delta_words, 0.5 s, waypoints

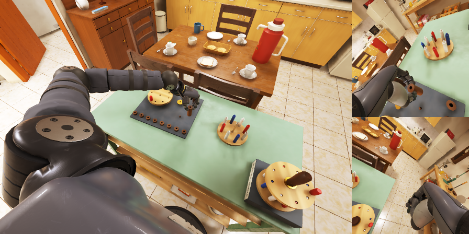R 515 267 127, 0 100 0, 63 0 78, 0, tips 21 44 80, 18 48 125, 6 44 75, -10 40 66, -23 39 60. L 72 561 492, 0 100 0, -89 0 -46, 15, tips 15 -30 124, 24 -60 125, 6 -61 125, -10 -41 57, -21 -40 52. Base. Head 39 52. Camera 672, 0 79 61, 100 0 0

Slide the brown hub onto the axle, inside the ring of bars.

R right 1 down 1 near 1t500500500i500500500m500499500r500500501l500499501 L right 110 up 40 near 40 cw 11 close 14t502485496i499508498m499507497r499498498l500498498 B500500500
